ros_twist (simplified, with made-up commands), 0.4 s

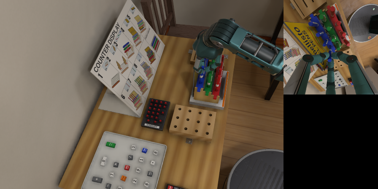R 505 -10 188, 5 1 -100, -76 65 -2, 8, tips 0 -13 152, 10 6 151, -11 6 152. Base. Camera 261 578 936, 40 -41 -82, -81 -58 -11

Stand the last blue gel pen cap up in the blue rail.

twist: {linear: {x: -0.003, y: 0.001, z: -0.044}, angular: {x: 0.01, y: -0.03, z: 0.00}}
gripper: {position: 0.000}
thumb: {thumb_x: 0.000, thumb_y: -0.004, thumb_z: 0.005}
index: {index_x: 0.006, index_y: 0.003, index_z: 0.003}
middle: {middle_x: -0.006, middle_y: 0.003, middle_z: 0.005}
cmd_vel: {linear: {x: 0.000, y: 0.000}, angular: {z: 0.000}}
